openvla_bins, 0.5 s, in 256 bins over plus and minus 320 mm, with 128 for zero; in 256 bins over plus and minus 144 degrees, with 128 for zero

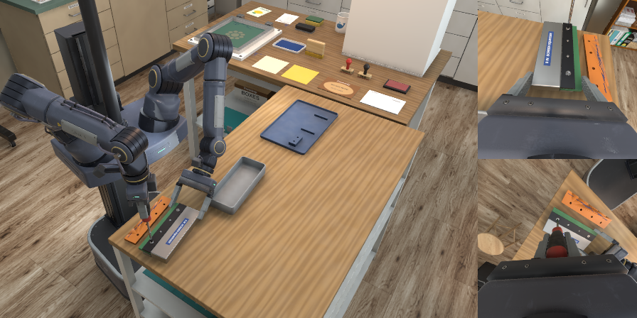R -256 135 1085, 0 75 66, -14 -65 74, 29. L -168 163 1284, -37 91 -17, -90 -30 33, 96. Camera 996, 1 -75 -66

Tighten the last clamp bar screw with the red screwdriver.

128 128 128 128 170 165 1 128 128 128 128 128 128 202
